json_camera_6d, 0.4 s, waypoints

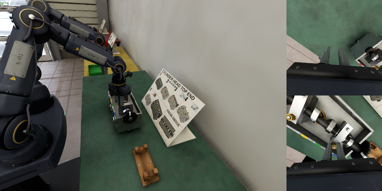R -127 41 730, -5 82 58, 88 30 -36, 12. L -281 -171 946, -5 81 58, 84 35 -42, 23. Base. Camera 629, 5 -81 -58
{"right": {"position": [-0.127, 0.041, 0.730], "rotation": [0.469, -0.492, 0.734, 0.882, 0.303, -0.360], "gripper": 0.012}, "left": {"position": [-0.281, -0.171, 0.946], "rotation": [0.539, -0.467, 0.701, 0.841, 0.345, -0.416], "gripper": 0.023}, "base": [0.000, 0.000, 0.000]}

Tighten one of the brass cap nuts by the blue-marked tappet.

{"right": {"position": [-0.127, 0.040, 0.729], "rotation": [0.469, -0.495, 0.731, 0.882, 0.308, -0.357], "gripper": 0.023}, "left": {"position": [-0.281, -0.171, 0.946], "rotation": [0.539, -0.467, 0.702, 0.841, 0.345, -0.416], "gripper": 0.023}, "base": [0.000, 0.000, 0.000]}
